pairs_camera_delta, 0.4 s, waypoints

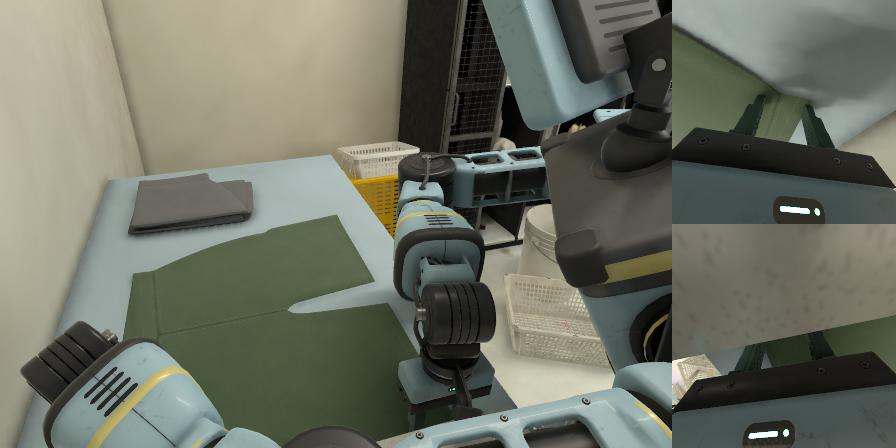R 140 281 616, 1 86 51, -96 14 -23, 52. L -288 280 616, -9 64 77, -97 12 -21, 52. Base. Camera 573, 0 -86 -52

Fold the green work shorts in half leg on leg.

R: position x=-5 y=+3 z=+1 rotation rx=-0.1 ry=+0.0 rz=+0.2 grip=-18 | L: position x=+4 y=+2 z=+3 rotation rx=+0.0 ry=+0.2 rz=+0.0 grip=-20 | base forward=+0 left=+0 turn_left=+0.0
